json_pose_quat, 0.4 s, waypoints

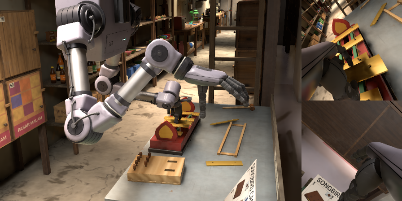R 521 -326 439, 36 1 -93, 92 14 35, 96, tips 15 -12 123, 26 105 124, 5 106 125, -16 106 122, -40 102 103. L 219 386 117, 0 0 -100, 14 -99 0, 20, tips 14 -22 109, 23 -70 110, 5 -45 64, -12 -43 56, -28 -40 52. Base. Camera 618 -1226 728, -30 91 -29, 95 31 -3
{"right": {"position": [0.521, -0.326, 0.439], "rotation": [0.134, 0.645, 0.742, 0.122], "gripper": 0.096, "thumb": [0.015, -0.012, 0.123], "index": [0.026, 0.105, 0.124], "middle": [0.005, 0.106, 0.125], "ring": [-0.016, 0.106, 0.122], "little": [-0.040, 0.102, 0.103]}, "left": {"position": [0.219, 0.386, 0.117], "rotation": [0.000, -0.998, -0.071, 0.001], "gripper": 0.020, "thumb": [0.014, -0.022, 0.109], "index": [0.023, -0.070, 0.110], "middle": [0.005, -0.045, 0.064], "ring": [-0.012, -0.043, 0.056], "little": [-0.028, -0.040, 0.052]}, "base": [0.000, 0.000, 0.000]}

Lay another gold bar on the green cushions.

{"right": {"position": [0.522, -0.326, 0.439], "rotation": [0.135, 0.645, 0.742, 0.122]}, "left": {"position": [0.186, 0.386, 0.110], "rotation": [0.000, -0.997, -0.071, 0.002], "gripper": 0.005, "thumb": [0.019, -0.050, 0.096], "index": [0.021, -0.044, 0.094], "middle": [0.005, -0.045, 0.063], "ring": [-0.012, -0.042, 0.057], "little": [-0.028, -0.040, 0.051]}}
